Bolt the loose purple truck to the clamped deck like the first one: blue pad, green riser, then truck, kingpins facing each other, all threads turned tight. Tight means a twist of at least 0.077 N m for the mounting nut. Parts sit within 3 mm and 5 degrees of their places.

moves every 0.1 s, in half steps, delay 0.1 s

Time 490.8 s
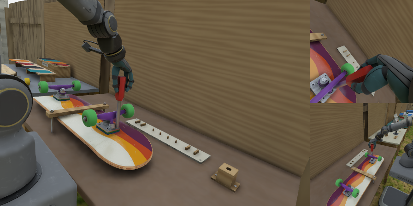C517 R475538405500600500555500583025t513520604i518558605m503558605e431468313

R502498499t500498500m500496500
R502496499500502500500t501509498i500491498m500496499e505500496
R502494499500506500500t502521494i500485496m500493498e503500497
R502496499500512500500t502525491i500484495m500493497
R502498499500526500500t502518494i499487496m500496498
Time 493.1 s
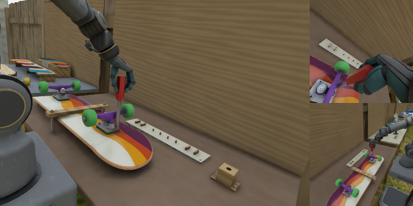C517 R475538404500600500584500555024t507521604i519559605m503557605e429467318

R504498501500420500500t504492500i499507499m500507500
R504498501502450499500i499504500
R504500501502480499500t503497500m500503500
R500500500
Rt502500501
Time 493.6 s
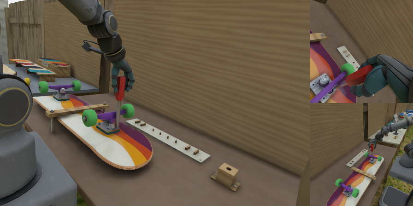C517 R475538404500600500555500584038t511514604i518565605m503564605e432468313

hold
hold
Rt502508500i500495500m500497501
Rt501508500i501497501
Rt501508500i501497501m500497501
Rt501508500i500497501m500497501
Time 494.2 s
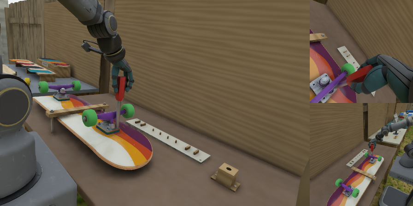C517 R474538404500600500555500584030t513520605i518562606m503563606e432468312

Rt501508500i500496500m500497501
Rt501509499i499495500m500496501
Rt501511498i499494499m500495500
Rt500511497
Rt500512498m500494499
Rt499512497
Rm500495499
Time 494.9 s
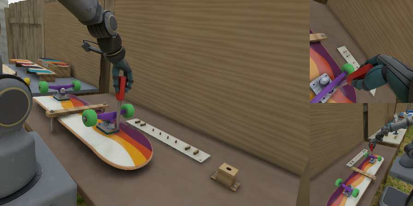C517 R474538404500600500555500584022t514525606i518561607m503559607e432468312

hold
hold
hold
R502490499
R502476499
R503452501
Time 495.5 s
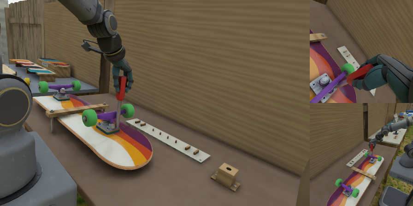C517 R474537404500600500555500584022t513526605i518561607m503559608e432468312

R503434501500498500500
R499422504500488500500
R494424506500476500500
R489444512500456500500
R484470516501440502500
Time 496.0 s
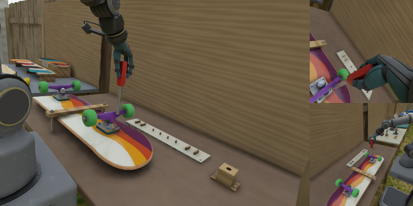C517 R474524405500600500548500588022t512526605i518561607m503559608e433469309

R483488519501428502500
R482496521501424502500
R482498521502424499500
R482498521502424499500
R481498519503424501500
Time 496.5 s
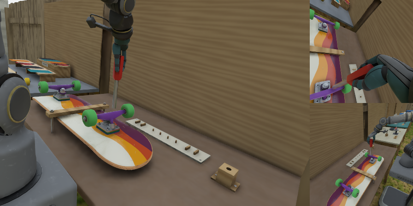C517 R470521409499600500498500600022t512526605i518561607m503559608e439468312

R483496519501426502500
R485498518501436502500
R488498515502448499500
R493498509502466499500
hold
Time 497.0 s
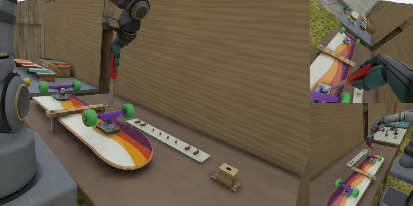C517 R466521413498600500452499588022t512526605i518561607m503559608e439467325

hold
hold
hold
R499522498502506499500
R497544499504510499500
R497564497
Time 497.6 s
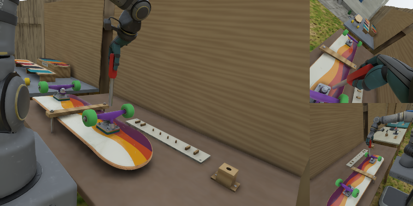C517 R466522413499600501449499586022t512526605i518561607m503559608e438467328

R499568498
R501562497
R502548499
R502528499
hold
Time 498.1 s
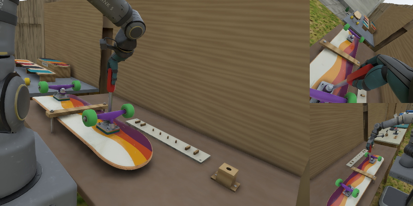C517 R465535413499600502452498587022t512526605i518561607m503559608e438467328

hold
hold
hold
R503500501
R503502501
R503504501501502502500
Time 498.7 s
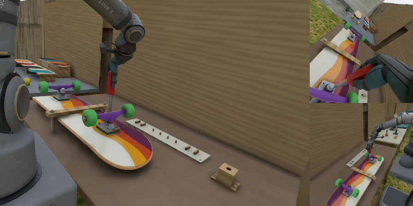C517 R465536413499600502452498588022t512526605i518561607m503559608e438467329

R502504499501508502500
R502504499500514500500
R499504498500520500500
R499506498500526500500
R499506498500528500500
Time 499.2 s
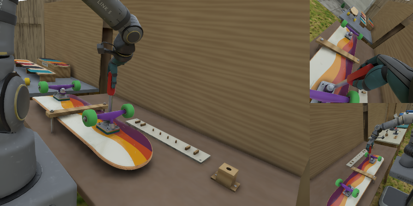C517 R465537413499600502459497591022t512526605i518561607m503559608e439467327

R502504499500526500500
R502504499500518500500
R502504499500510500500
hold
hold
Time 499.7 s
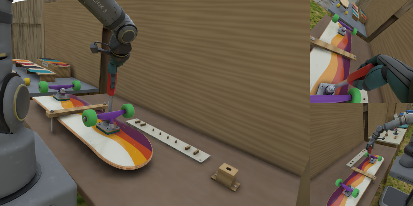C517 R465537413499600503473497596021t510526605i518561607m503559608e440467322

hold
R500506500498516501500e507502485
R500506500498532501500
R499504498500542500500
R499504498500546500500
R500504500500548500500
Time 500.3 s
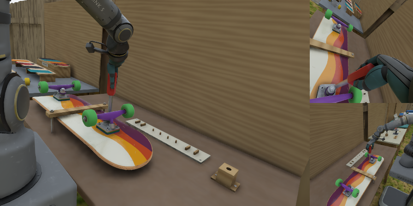C517 R465537413499600503487497599021t510527605i518561607m503559608e441468318

R500504500500546500500
R500504500500532500500
hold
hold
hold
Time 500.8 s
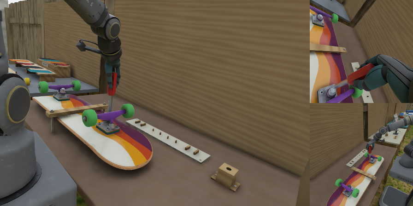C517 R465537412500600503514497599021t510527605i518561607m503559608e438468315

hold
R500504500500516500500
R500504500500532500500
R500504500500544500500
R500504500498546501500
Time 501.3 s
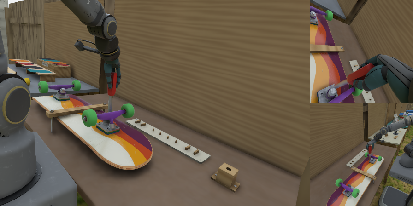C517 R464537412501600503525497597021t511527605i518561607m503559608e436468314

R500504500498548501500
R500504500498544501500
R501500502500532500500
hold
hold
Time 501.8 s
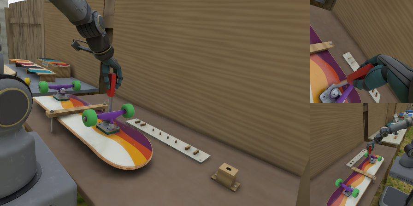C517 R464538412501600502552498585021t511527605i518562607m503559608e431468316

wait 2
R503500501t500502499i499495499m500497499
R501500504t500501500i500498500m500499500
R502500506t501500500i500501500m500501500
R502500506500494500500t501500500i500502500m500502500
R504500505500470500500t500499500i500503500m500503500
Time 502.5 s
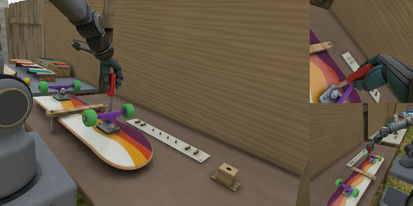C517 R464538413501600502553498585024t511525605i519562607m502560608e431467317

R504498505500444500500t500498500i500503500m500503500
R503496503500424500500t500493499i500504499m500504499
R501496504502414499500t501489499i500506498m501507498
R501496502500406500500i499502499m501503498
R501496502500398500500t501495500i499499500
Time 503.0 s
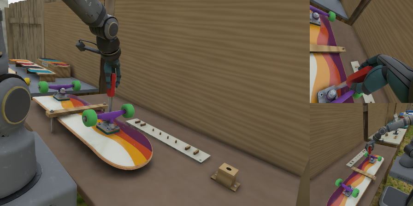C517 R464538414500600502511498599038t512517605i518568606m503566606e436467317

R504500499500386500500i500497500m500499499
R504502499504384501500m500499500
R504502499506412500500
Ri500499500
hold
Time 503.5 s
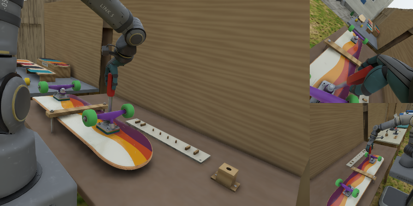C517 R464538414499600502442497581039t513514605i518566605m503566606e437468333

hold
hold
hold
hold
hold
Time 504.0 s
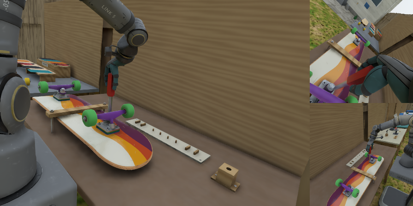C517 R464538413499600503439497579039t513514605i518565606m503565606e437468335

hold
hold
R500500500498498501500t500504500i500496500m500495500
R500500500497498499500t500510500i500490500m500490500
R502500499496496499500t500504499i500497499m500498499
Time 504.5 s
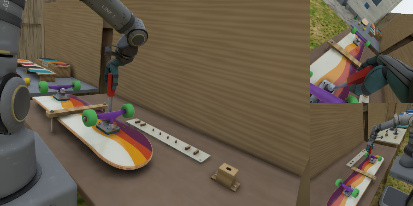C517 R464538413499600502439497579035t513516605i518563606m503563606e437468335

R502498499t501514497i499491498m500495498
R502496499497496499500t500499500i500496500m500495500
R500494500497498499500t501509498i500493499m500495499
R500494500497508499500t502520494i499487496m501493498
R502496499498520501500t503530489i499483494m501492497
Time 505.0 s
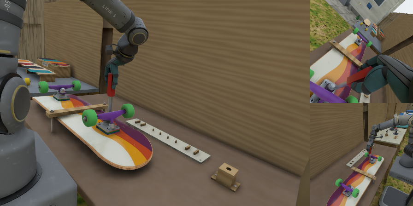C517 R464538413500600500437500578024t513520604i518556605m503557605e437468337

R502498499500540500500t503528489
R502500499500556500500t503529489i499482494m500490497
R502498499500566500500
R502498499500566500500t504527489
R502498499500548500500t506525491i500485495m500490496
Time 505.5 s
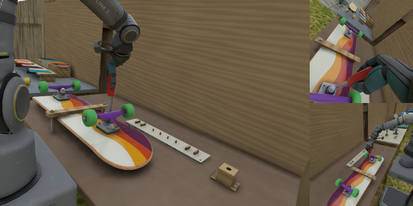C517 R464538413499600499467501594022t509522604i517555605m503558606e438467327

Rt507522493i500487496m500491497
Rt508520494i500489497
R503498501t508518495i499490497m501493498
Rt509517495i499491497
Rt508515496m501494498
R502498499500512500500t508515496i499492498
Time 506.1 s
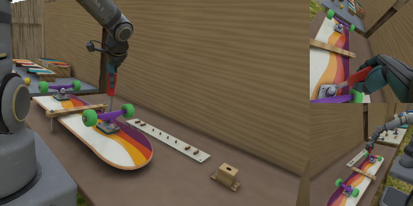C517 R464538413499600499482500598022t509522604i518555605m503557605e439467321

R502498499500530500500t508517495i499490497
R502498499502538499500t508519495i499489497
Rm500494498
Rt509518494i498488496
R503498501500504500500
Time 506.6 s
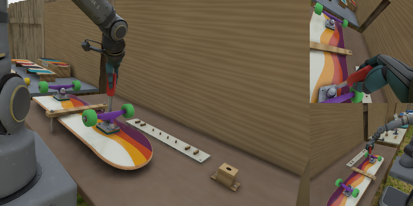C517 R464538413499600500498500600021t510523604i519556605m503557605e439468318

Rt509517495
Ri498489497
R502498499500504500500
R502498499500516500500
R502498499500526500500t510517495
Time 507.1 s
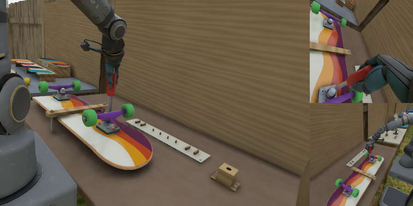C517 R464538414499600500500500600021t510522604i518556605m503556605e439468318

R502498499500524500500t511516495
Rm500495498
hold
Rm500496498
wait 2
R502498499500516500500
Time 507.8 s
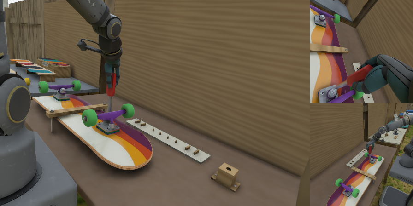C517 R464538413499600500511500599021t511522604i518557605m503555605e437468317

R502498499500528500500
R502498499500528500500
hold
Rt510517495i499488496
hold
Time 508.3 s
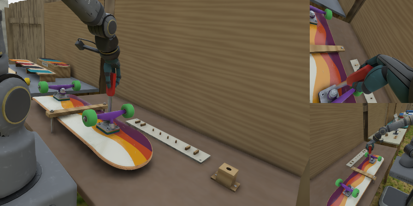C517 R464538413499600500524500597021t511522604i518557606m503555604e436468317

hold
R502498499500514500500t511518494i498487496
R502498499500524500500t511519494
R502498499500522500500i498486495
hold
hold
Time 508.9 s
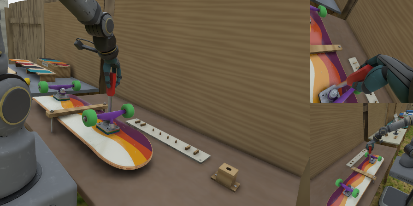C517 R464538413500600501533500594021t511522604i518556605m503555604e435467316

Rt512520493m501496499
hold
Rt513521493i499485495
R503500501t507511497i499492498m500498499
R502502499t499500500i499500500m499500500
R502504499498498501500t500499500i499501500m500501500
R502504499498492501500t501498500i500502500m500502500
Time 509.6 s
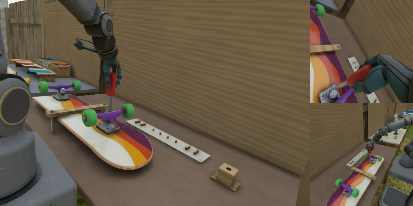C517 R464538414500600501534500594022t510522604i519557605m503556605e435467317

R502502499498472501500t502498500i500502500m500503500e521502499
R502502499500440500500t501498500i500502500m500503500
R502500499500416500500t502493500i500507500m500507500
R504500501502428499500t502494500i500505500
R503498503502458499500
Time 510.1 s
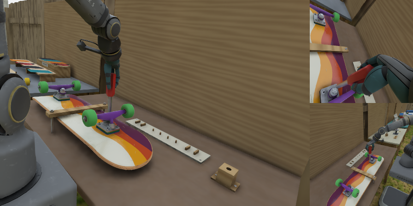C517 R464538413499600499507501600031t511518604i518561605m503560605e439468317

hold
Rm501501501
hold
hold
Ri499500500
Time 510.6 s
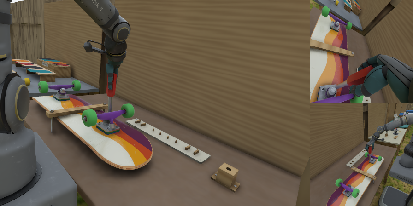C517 R464538413500600500488500599039t512513604i518565605m504565605e440468320

hold
Rt500503500i500496500m500496500
R502500499500498500500t500509500i500493500m500494500
Rt500510500i500495500m500494500
Rt500504500i500495500m500494500
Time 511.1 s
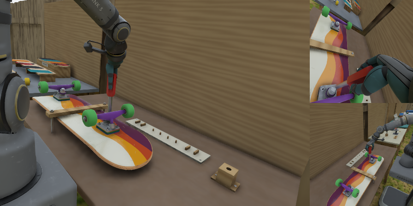C517 R464538413500600500488500599029t512518604i518560605m504561606e440468320

R502498499500498500500t500503500i500495500m500495500
R502496499500496500500t501506499i500495499m500498499
R502494499500498500500t502518495i500490497m500496498
R502494499500510500500t503528489i499484494m500492496
R504496499500524500500t503528489i499483494m500491496
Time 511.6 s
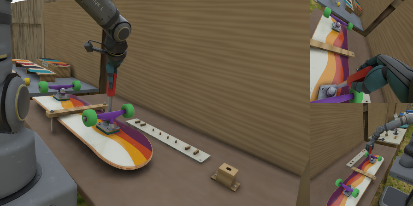C517 R464538413500600500486500599023t512522604i518557605m504558605e440468320

R502498499500544500500t503528489i499481493m500489496
R503498501500558500500
R503498501502566499500
R503498501502564499500t507526490i499483494
R503498501502546499500t509523492i499485495m501491497
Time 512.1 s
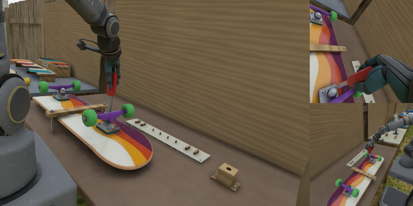C517 R464538413500600500521500598021t507523604i519555605m503557605e438468317

Rt511521493i498487496
Rt512519494i498489496m500492497
Rt513517495i498490497m500493498
Rt513516495i498491497m500494498
Rt511515496
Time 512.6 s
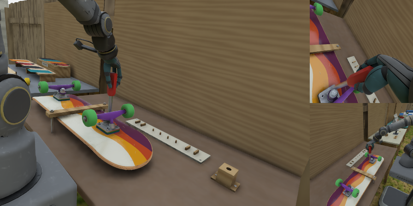C517 R464538414500600500535499594020t507523604i519555605m503557605e435468316

R502500499t506507499i499496499m500498499
R502504499t499500500i500499500m500501500
R501504497500494500500t499499500i500501500
R502504499498484501500t500499500i500501500m500502500
R502502499498460501500t501498500i500502500m500503500
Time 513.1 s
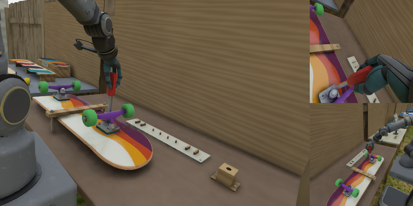C517 R464538413500600501534499594023t505521604i519557605m503558605e435468316

R502502499498434501500t501497500i500503500m500504500
R502500499501414502500t503492500i500508500m500507500
R503498501503430501500t504494500i499506500m500505500
R503498503502458499500t505496500
Ri499501500
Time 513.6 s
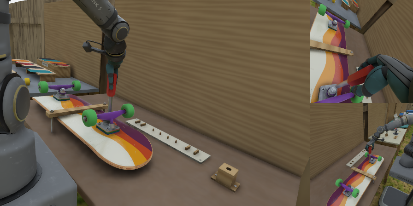C517 R464538413499600500489500599038t509514604i519564605m503565605e440468319

R502500499500496500500
Rt501500501
hold
hold
Rt502509500i500497501m500497501
Rt501508500i501497501
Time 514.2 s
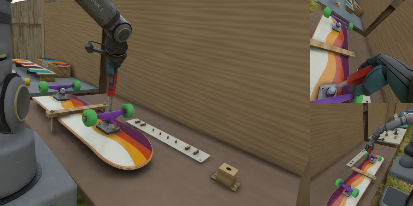C517 R464538413500600500486500599039t512514605i518565605m503565605e440468320

Rt501508500i501497501m500497501
Rt501508500i500496500m500497501
Rt501508500i500496500m500496501
Rt501508499i499495500m500495500
Rt501511498m499495500
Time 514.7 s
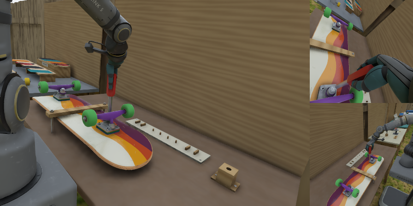C517 R464538413500600500486500599025t514524605i519561607m503561607e440468320

Rt501511498i499494500m499494499
Rt500511498i500494499
Rt500511498
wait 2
R502488499
R502472499
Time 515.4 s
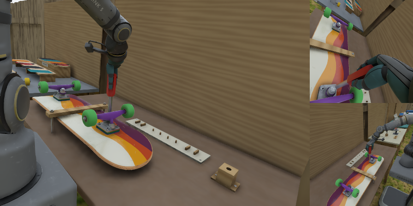C517 R464538413500600500486500599023t513525606i518560607m502560608e440468320

R502448499e508502480
R502430499500498500500
R504422492500486500500
R505426483500470500500
R508448470500450500500
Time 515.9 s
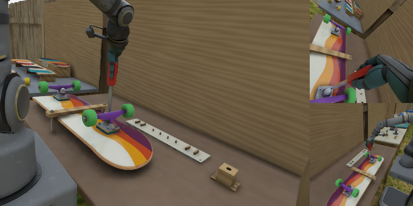C517 R464526413500600500482500598023t513525606i519561607m502560608e441468317

R510472461501436502500
R511490454501426502500
R513496453501422502500
R513496453501422502500
R512496456501424502500
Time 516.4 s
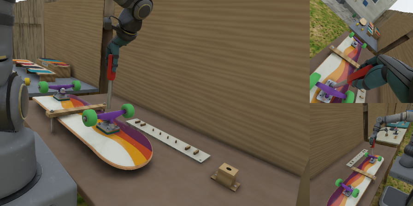C517 R466521404499600500438500578022t513525606i519561607m502559608e442468320

R510496461501434502500
R508498468500446500500e466504573
R506498481500466500500e475504551
R503500490
hold
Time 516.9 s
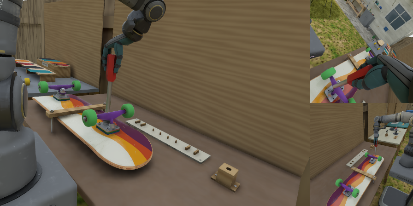C517 R468521397499600500412499547022t513525606i519561607m502559608e437468334

hold
hold
hold
R502520499501504497500
R503542497501508497500
R503562497501508497500
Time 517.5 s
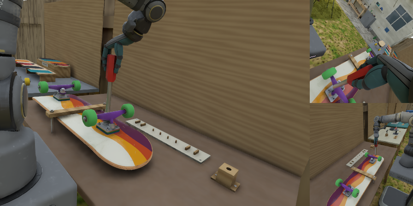C517 R468522397499600500411499547022t513525606i519561607m502559608e436468334

R503570497501506497500
R502562499
R502548499
R502526499
R502512499
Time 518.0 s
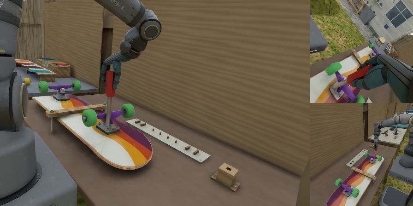C517 R468535396501600501413500550022t513525606i519561607m502559608e436468335

hold
hold
hold
R503500501
hold
R503502501
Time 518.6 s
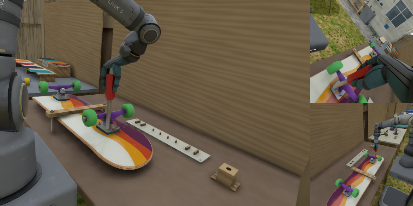C517 R468536396501600501413500550022t513525606i519561607m502559608e436468336

R503502501
R502504499501506502500
R502504499501514502500
R501506497500522500500
R501506497500526500500
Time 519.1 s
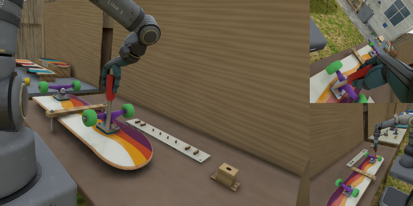C517 R468537397500600501416500554022t513525606i519560607m502559607e436468335

R500506500500528500500e542500426
R502506499500526500500
R503502501500518500500
R502500499500510500500
hold
